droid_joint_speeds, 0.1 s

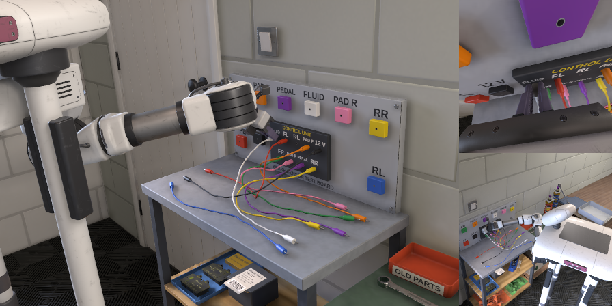R joints 67 101 -97 108 -125 61 75, 855 -173 131, 66 -25 -71, -35 -94 0, 11. Torso joints 593. Camera -344 -784 572, 79 51 -34, 52 -85 -7

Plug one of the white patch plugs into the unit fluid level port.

[0.00, 0.00, 0.00, 0.00, 0.00, 0.00, 0.00, 0.78, 0.000]
